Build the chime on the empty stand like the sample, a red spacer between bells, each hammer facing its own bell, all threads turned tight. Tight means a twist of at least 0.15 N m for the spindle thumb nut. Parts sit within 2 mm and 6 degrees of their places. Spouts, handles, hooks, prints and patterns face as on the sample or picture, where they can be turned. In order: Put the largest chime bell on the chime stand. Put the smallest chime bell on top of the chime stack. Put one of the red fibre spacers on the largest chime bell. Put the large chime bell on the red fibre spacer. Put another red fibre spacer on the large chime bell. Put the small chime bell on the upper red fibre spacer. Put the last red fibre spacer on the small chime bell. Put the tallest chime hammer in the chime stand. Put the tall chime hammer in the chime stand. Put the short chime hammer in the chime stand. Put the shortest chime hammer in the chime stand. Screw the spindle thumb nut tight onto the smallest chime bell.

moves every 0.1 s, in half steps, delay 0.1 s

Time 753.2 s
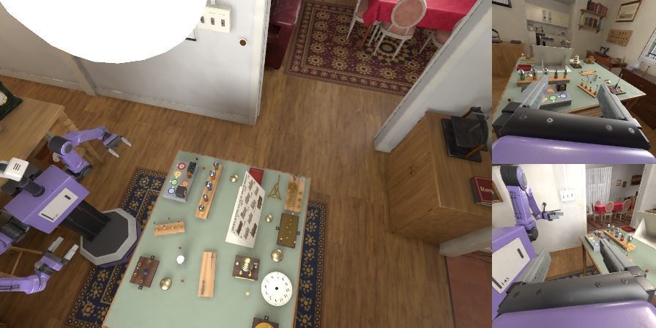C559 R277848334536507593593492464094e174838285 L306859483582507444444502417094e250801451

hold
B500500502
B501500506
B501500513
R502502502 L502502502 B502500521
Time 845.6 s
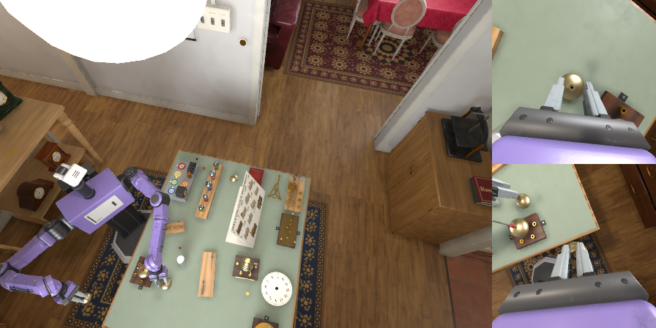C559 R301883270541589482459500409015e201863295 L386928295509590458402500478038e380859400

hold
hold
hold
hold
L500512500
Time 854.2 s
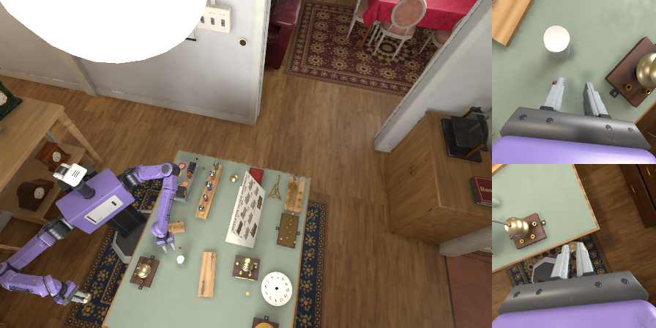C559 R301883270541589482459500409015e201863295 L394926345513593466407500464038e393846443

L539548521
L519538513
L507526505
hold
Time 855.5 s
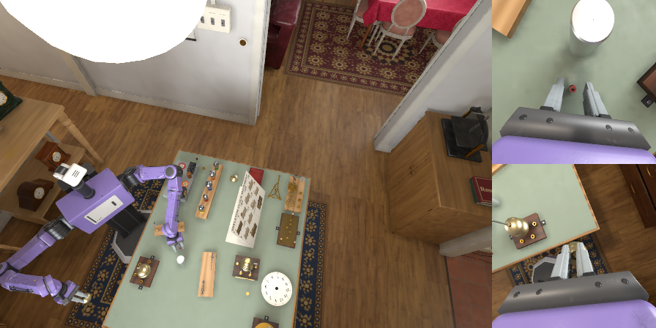C559 R301883270541589482459500409015e201863295 L401940349513593467407500463038e395852442

hold
hold
hold
L500502500500500500462
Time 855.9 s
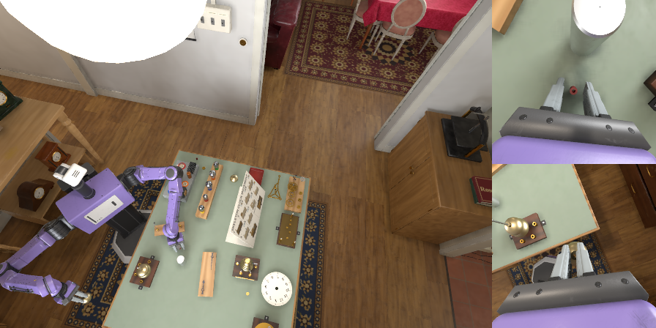C559 R301883270541589482459500409015e201863295 L401943349513593467407500463038e395853442

hold
hold
hold
hold
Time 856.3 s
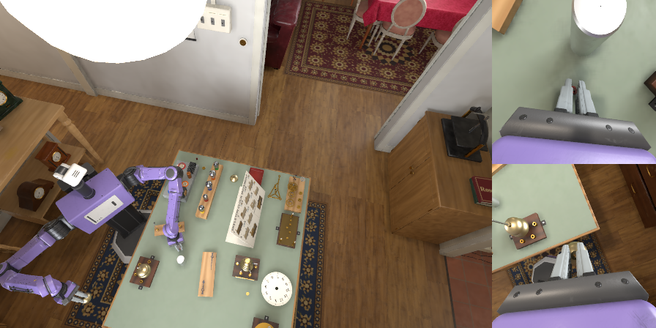C559 R301883270541589482459500409015e201863295 L401943349513593467407500463012e395853442

L500494500
L498488500
L493476497
L486466491
L472452481
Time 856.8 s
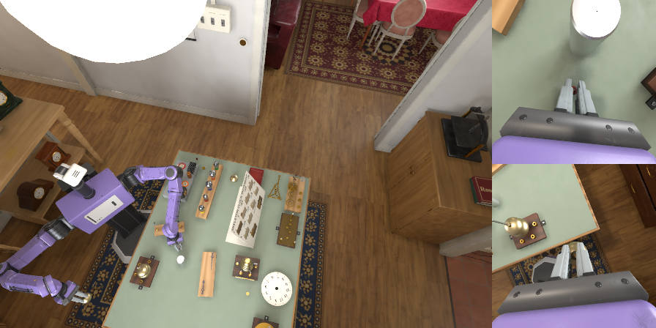C559 R301883270541589482459500409015e201863295 L400940348513593467407500463012e394852442

L457442470
L440428457
L429414449
L422406444500502500500
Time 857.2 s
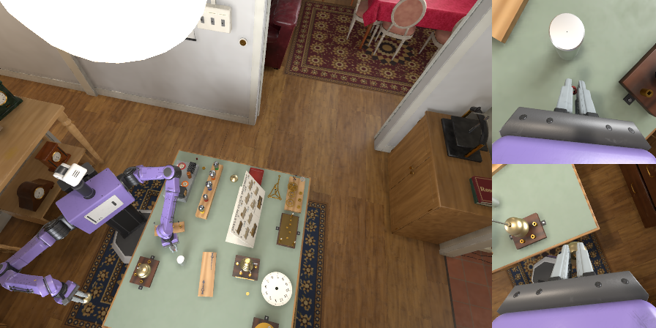C559 R301883270541589482459500409015e201863295 L392929343513593467407500463012e392846438

L417402443
L417400441
L415402441
L413404440
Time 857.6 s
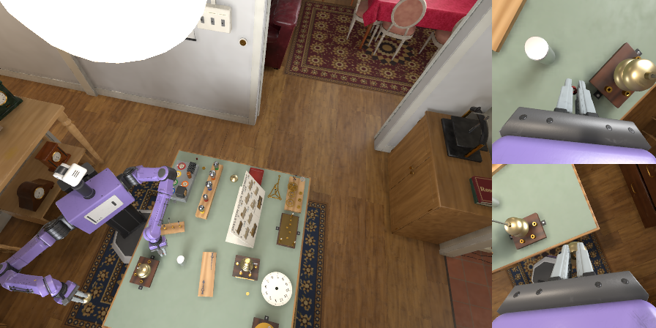C559 R301883270541589482459500409015e201863295 L379914333513593467407500464012e388839431

L410408438
L408414437
L406422435
L410436438500502500500
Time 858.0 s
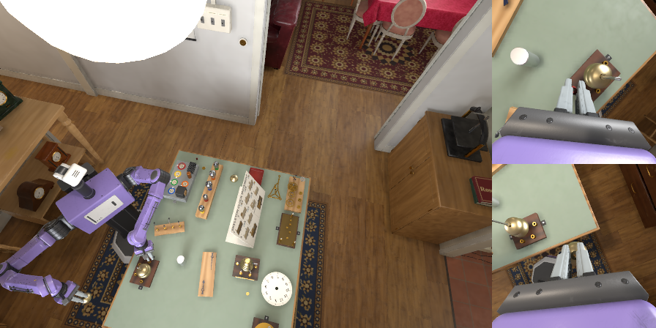C559 R301883270541589482459500409015e201863295 L365900323513593467407500464012e380832421

L417454443
L436478456
L457496470
L476508484e484498479
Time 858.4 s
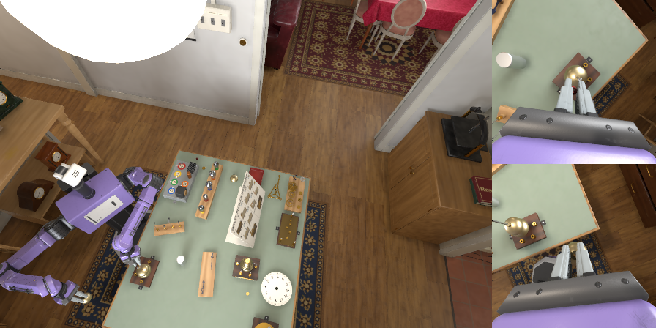C559 R300883270541589482459500409015e201863295 L354894315513594467407501464012e374830412

L491512494
hold
hold
hold
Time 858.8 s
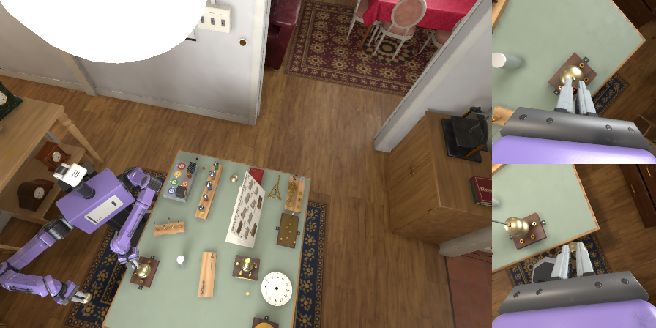C559 R301883270541589482459500409015e201863295 L353896315513593467407500464012e373830411

hold
hold
L500500500
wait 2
L501500496
L504502491
L509502482
L510502478
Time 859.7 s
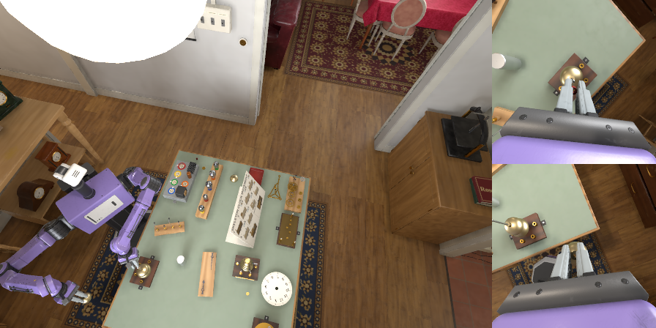C559 R301883270541589482459500409015e201863295 L353896314513594467406500465012e373830410

L509502482
L506504489
L503508495
L502514498
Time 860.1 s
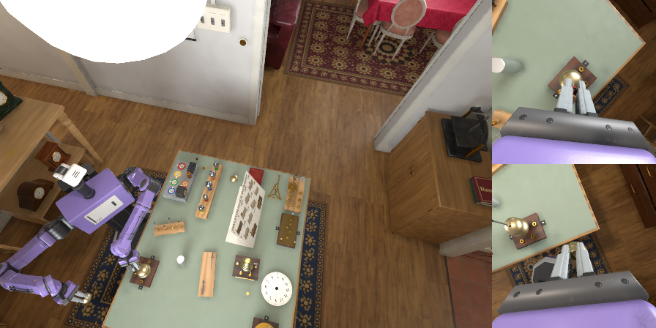C559 R301883270541589482459500409015e201863295 L354896311513594467407500465012e372831408

L500524500
L500536500
L500550500
L500562500
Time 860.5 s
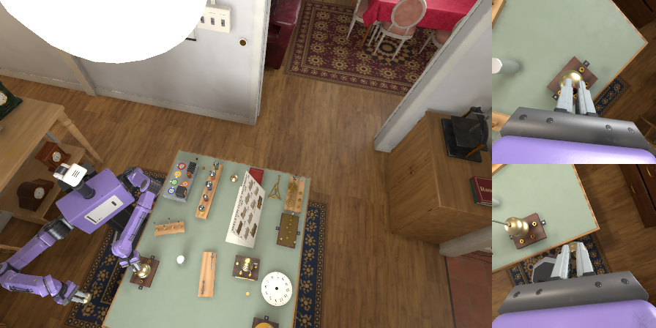C559 R301883270541589482459500409015e201863295 L354901311513594467407500464012e373833407

L500564502
L500562502
L500552502
L500542500
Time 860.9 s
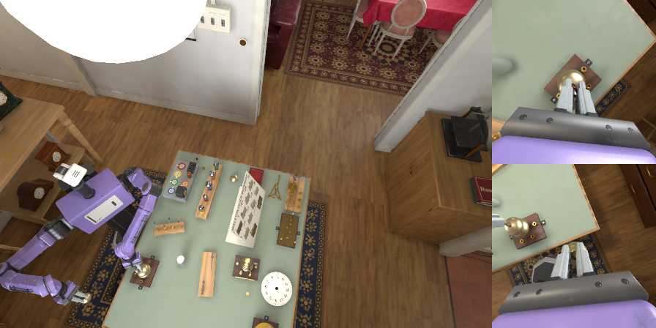C559 R301883270541589482459500409015e201863295 L354911311513594467407500464012e374837405

L500528500
L500516500
hold
hold
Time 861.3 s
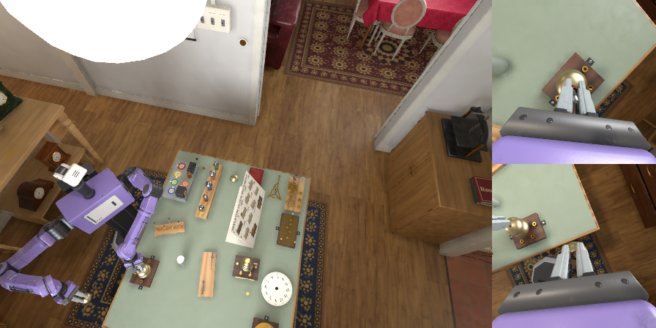C559 R301883270541589482459500409015e201863295 L354914311513593467407500464012e374838404

L500502500
L500502500
hold
hold
L500502500500500500526
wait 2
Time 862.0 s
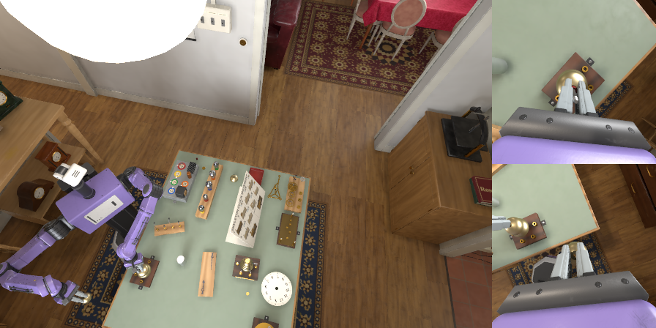C559 R301883270541589482459500409015e201863295 L354914311513593467407500464033e374838404

hold
L499496504
L496490509
L494482520500498500500
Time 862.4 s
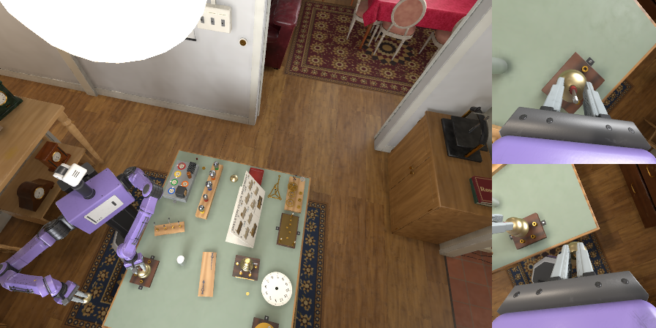C559 R301883270541589482459500409015e201863295 L354914311513593467407500465038e375838405

L490474533
L494470550500494500500
L500468571500490500500
L516468593500486500500
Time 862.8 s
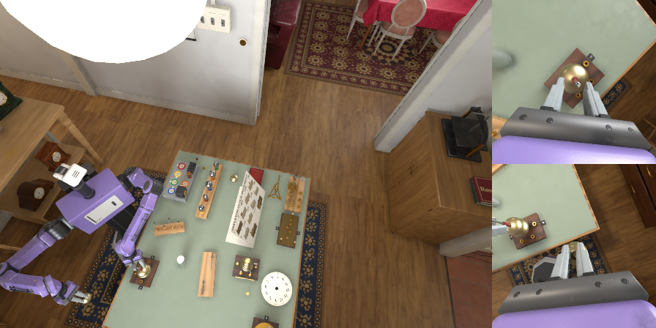C559 R300883270541589482459500409015e201863295 L353910318514593467408500462038e376834410

L534468611500482498500e525460603
L553468624500480498500e526466621
L566468628500478498500
L574470628500478500500
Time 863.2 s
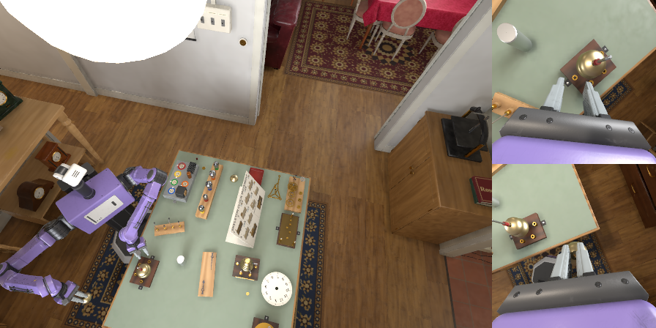C559 R301883270541589482459500409015e201863295 L360904336518593468412501453038e380829428

L580472625500478500500
L585476622500478500500
L589478621502478498500
L593480620502478498500
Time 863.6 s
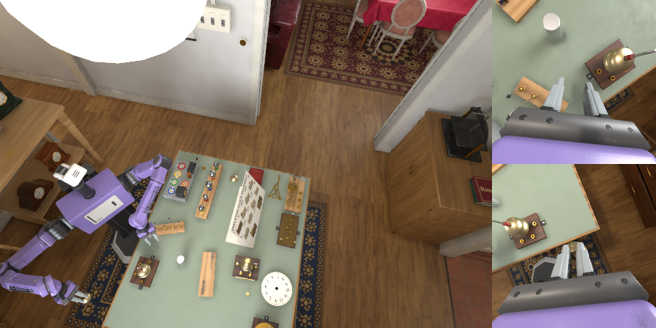C559 R301883270541589482459500409015e201863295 L373900355522593469418500443038e383830450

L595482618502478498500
L597484617500478498500
L596486615500478498500e502592622
L596490615502478498500e504620613
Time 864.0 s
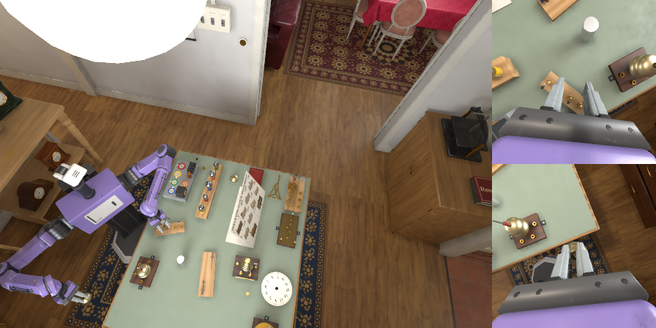C559 R301883270541589482459500409015e201863295 L388897373526592471425501434038e383839472

L598494615502476498500e501638600
L603496616502476500500e491636585
L603498616502476498500e479628578
L603500616502476498500
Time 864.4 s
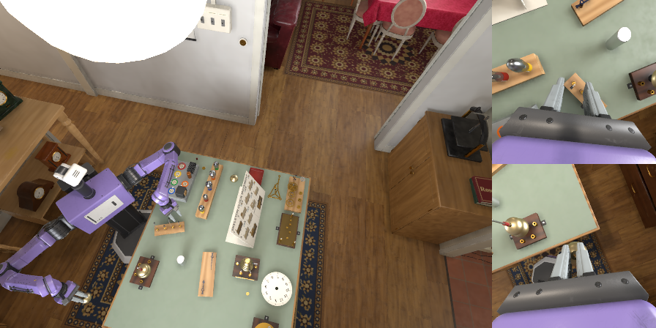C559 R301883270541589482459500409015e201863295 L404895391530592474434501425038e382861487

L602502614502476498500
L602504614502476500500
L604508614502476500500e466576535
L604512614502476498500
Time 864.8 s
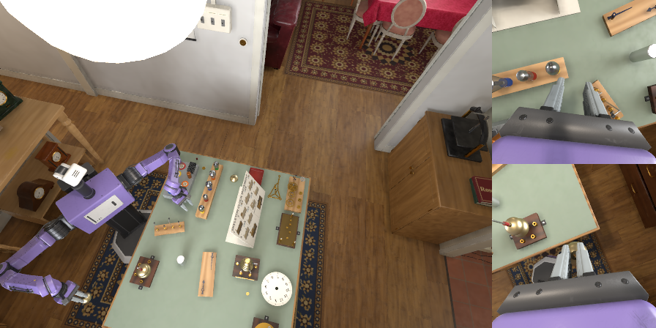C559 R301883270541589482459500409015e201863295 L420895408534591478443501418038e378877495

L605514616502476498500
L605516616502476498500
L603520616500476498500
L602524614500478498500
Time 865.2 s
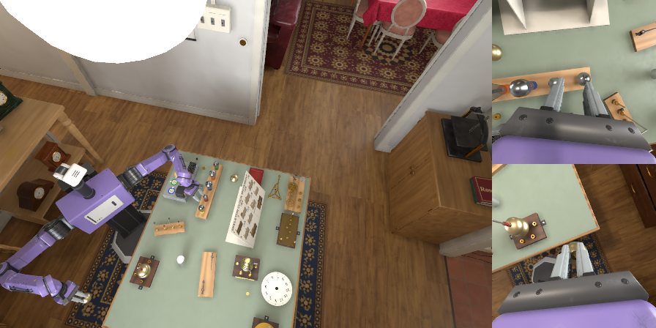C559 R301883270541589482459500409015e201863295 L436897426537591482454501411038e373884498

L602528614500478498500
L602532612502478498500
L602536612502476498500
L600540613502476498500
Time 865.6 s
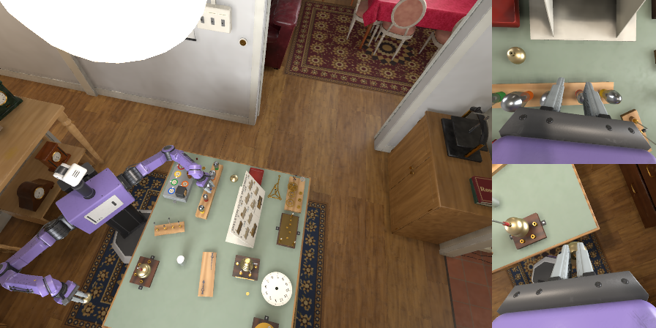C559 R301883270541589482459500409015e201863295 L452902443540591486465501406038e371887499

L598544611500478498500
L596550611500478498500
L593554610500478498500
L591562608501476496500
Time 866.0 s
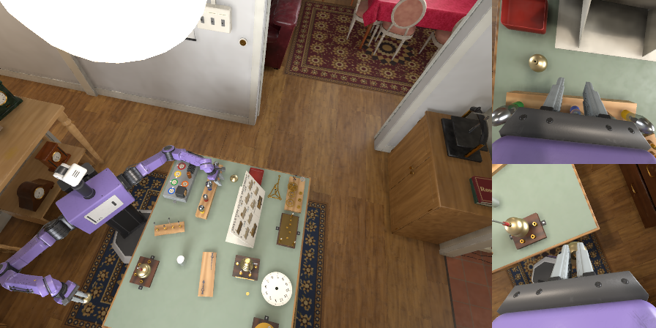C559 R301883270541589482459500409015e201863295 L467909460541590490476500403038e372886498

L589568607501476496500
L581570600501478496500
L571568590500480498500
L558560574500484498500
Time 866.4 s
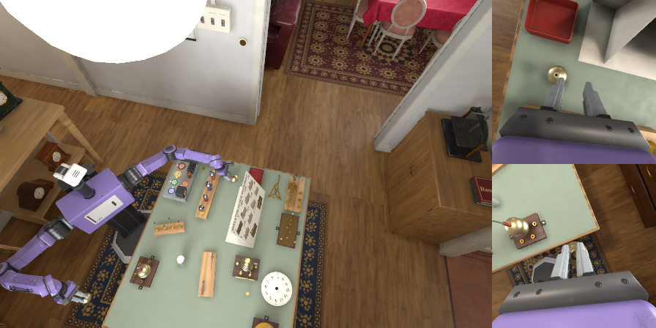C559 R301883270541589482459500409015e201863295 L480920475543590494488500401038e375883496

L542552557502488498500
L526542540502492498500
L514534522
L506524511
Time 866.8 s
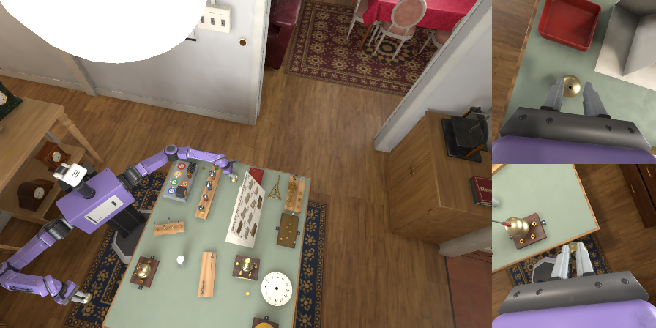C559 R301883270541589482459500409015e201863295 L485928482544590497493500400038e378879494

hold
hold
hold
hold
L500512500
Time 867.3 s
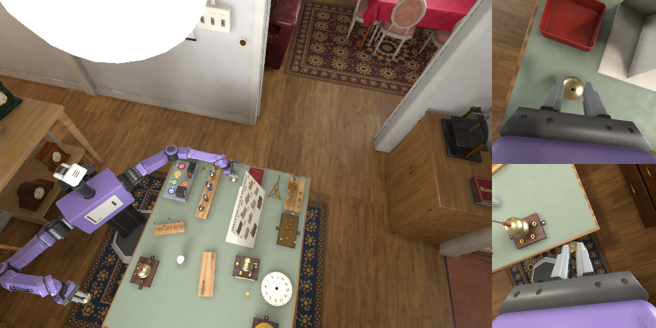C559 R301883270541589482459500409015e201863295 L486929482544590497493500400038e378879494

L500524500
L500536500
L500542502
L500538500
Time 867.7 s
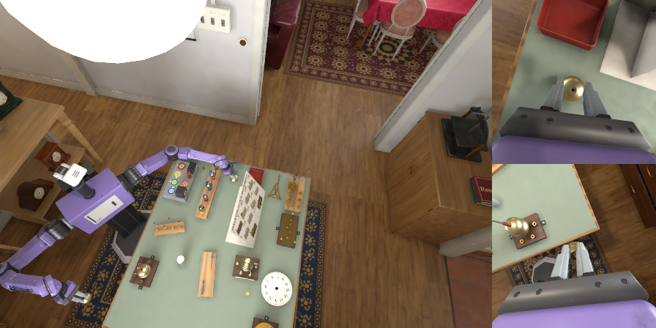C559 R301883270541589482459500409015e201863295 L486934482544590497493500400038e378878494

L500528500
L500516500
hold
hold
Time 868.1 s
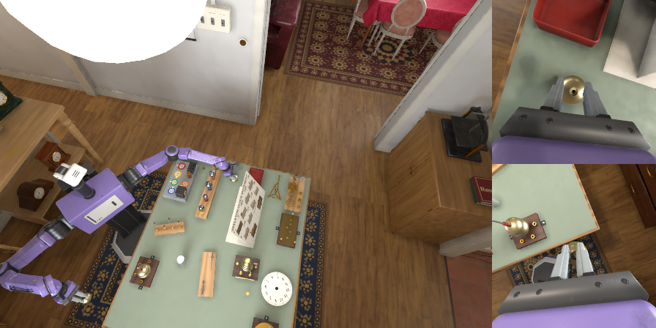C559 R301883270541589482459500409015e201863295 L486937482544590497493500400038e379878493

L500500500500500498462
hold
hold
hold
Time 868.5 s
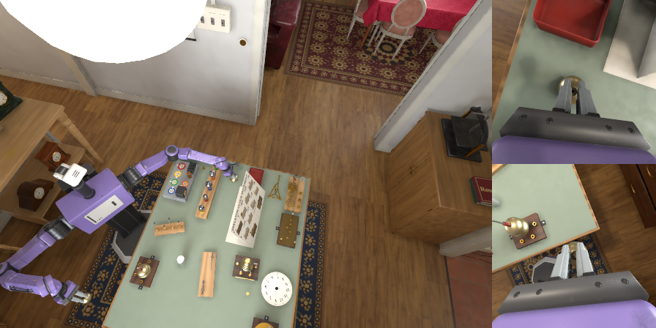C559 R301883270541589482459500409015e201863295 L486937482545589497493500400015e378879494

L500500500
L500494500
L500486498
L494474491500502500500
L486464482500504502500
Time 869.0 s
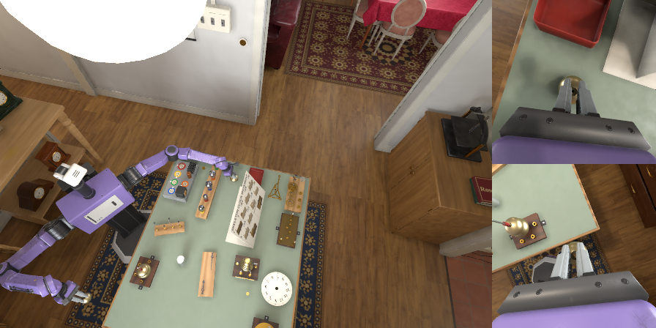C559 R301883270541589482459500409015e201863295 L486936482545589497493500400015e378879494

L473452465500508502500
L459440447500512500500
L445428427500516500500
L434418415500518500500
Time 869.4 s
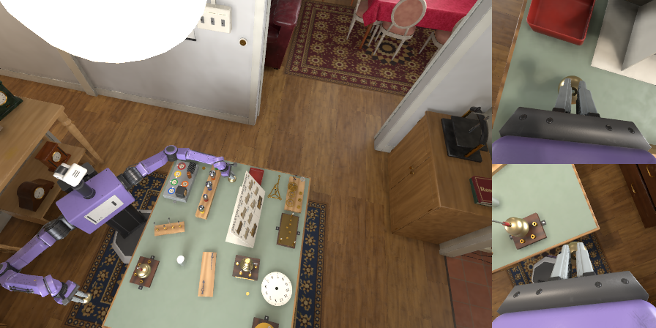C559 R301883270541589482459500409015e201863295 L480927475544590494487500401015e374884497

L426414405500520500500
L423416399500520500500
L420418396500522500500
L420422394500522502500
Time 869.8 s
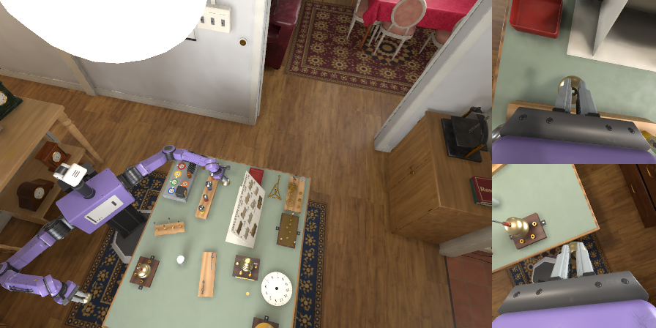C559 R301883270541589482459500409015e201863295 L469914460544589490477500403015e371887499

L417426392500522502500
L417428390500524502500
L415434389498524502500
L414436387498524500500
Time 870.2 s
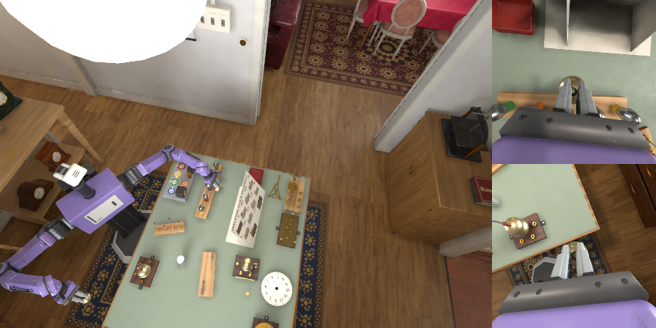C559 R301883270541589482459500409015e201863295 L456902443542589485465501406015e372885499

L414438385498522500500
L411440383500522500500
L411444383500522502500
L409448381500524502500
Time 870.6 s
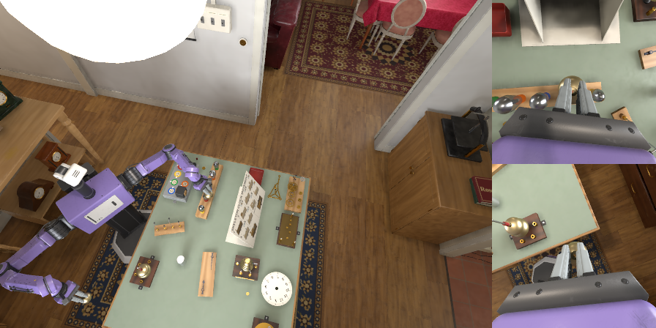C559 R301883270541589482459500409015e201863295 L442892425540589480455501411015e375879497

L409452381500524502500
L407456382500524502500
L407460380498522500500
L407462380498522500500
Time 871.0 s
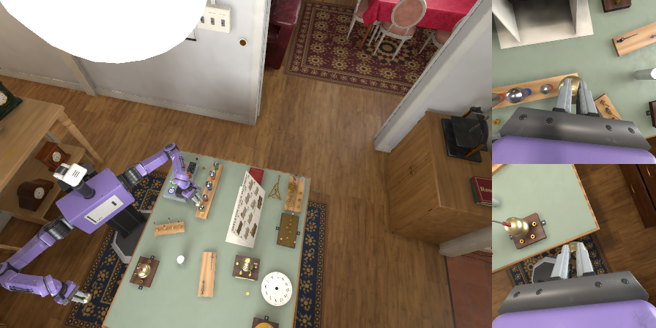C559 R301883270541589482459500409015e201863295 L428885406537590476444501417015e380869492

L406468378498522500500
L406470378500524502500
L404476376500524502500
L404478376498524502500
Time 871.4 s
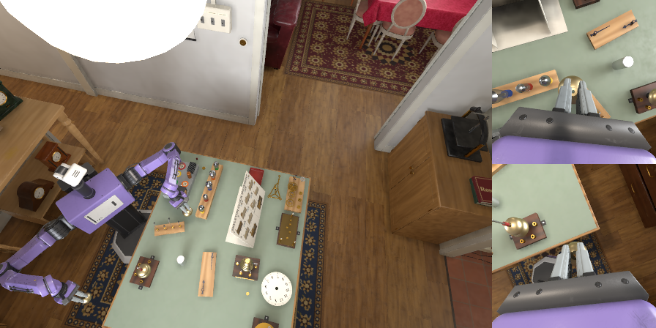C559 R301883270541589482459500409015e201863295 L414880388534590472435501424015e384855483

L404484376498522502500e521430412
L404486376498522500500
L404492374498524500500
L404496374498524500500
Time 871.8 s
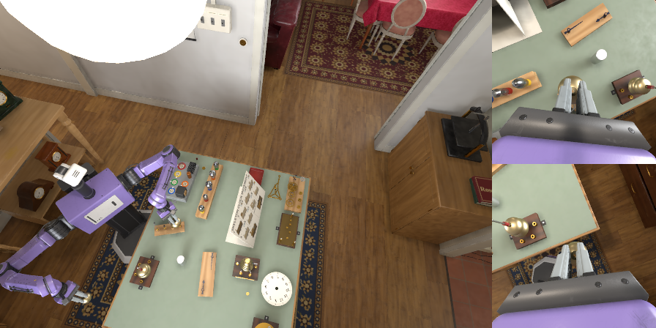C559 R301883270541589482459500409015e201863295 L399877368531590468426501433015e387844468

L402502375498524502500
L402506375498522502500
L402510377498522502500
L402514377498522502500
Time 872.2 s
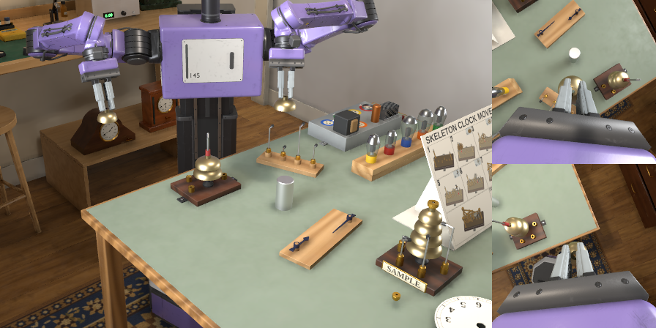C529 R408674633521589460412500453015e344654713 L523668644499590456400501504015e587627722

L348520461499522502500
L348526461499522502500
L350532462500522500500
L353536465502522501500
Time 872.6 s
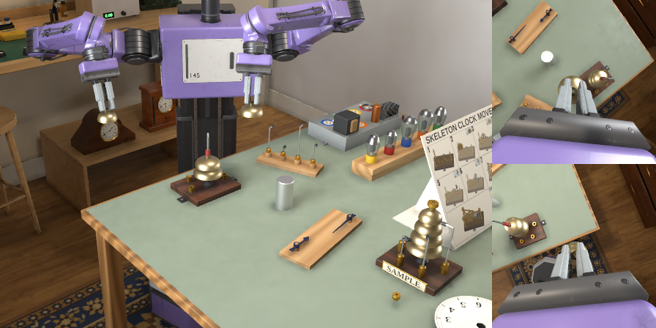C529 R408674633521589460412500453015e344654713 L500671637494590456401501516015e573624708

L364538467500522503500
L379538472499520502500
L408536478499516502500
L435532483
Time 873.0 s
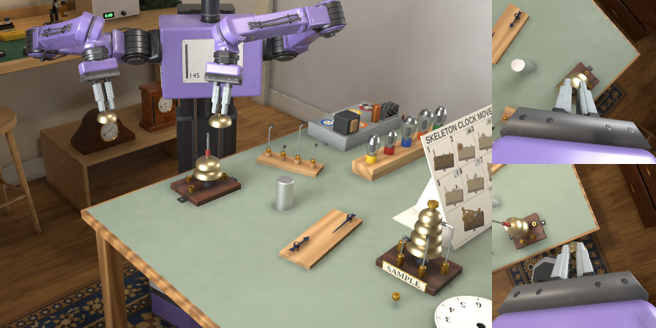C529 R408674633521589460412500453015e344654713 L480677633489590457404501526015e559626698

L464526490
L483520496
hold
hold
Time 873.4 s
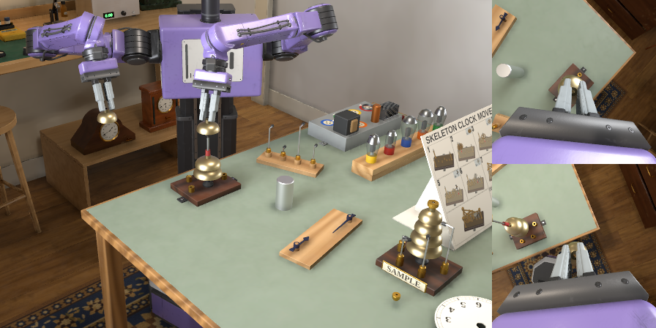C529 R408674633521589460412500453015e344654713 L475680631488590457404500528015e555627696

L500504500
L500502500500502500500
hold
hold
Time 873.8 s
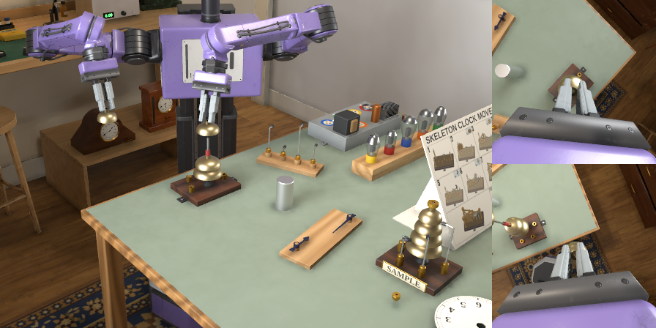C529 R408674633521589460412500453015e344654713 L475680631487590457404500529015e555627696

L502500501
L502504501
L502512501
L502522501
L502532501
